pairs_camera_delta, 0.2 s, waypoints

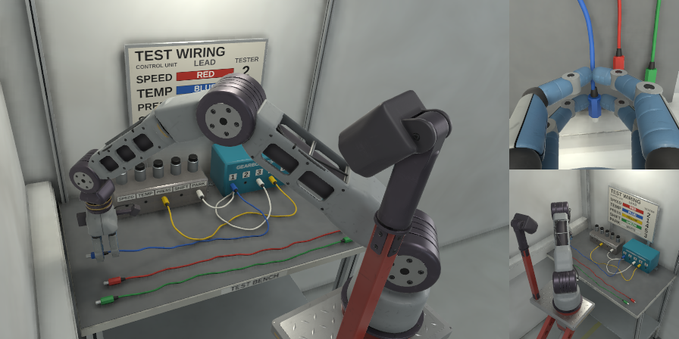R -372 208 1107, -7 81 58, 33 56 -76, 0, tips 19 -8 144, 18 6 143, -18 13 145, -18 -13 145. Base. Camera 905, 10 -82 -56

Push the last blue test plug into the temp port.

position x=+17 y=-29 z=+16 rotation rx=-2.0 ry=+13.7 rz=+9.3 thumb thumb_x=+0 thumb_y=+25 thumb_z=-16 index index_x=+0 index_y=-34 index_z=-24 middle middle_x=+0 middle_y=-41 middle_z=-28 ring ring_x=+0 ring_y=+42 ring_z=-29 | base forward=+0 left=+0 turn_left=+0.0
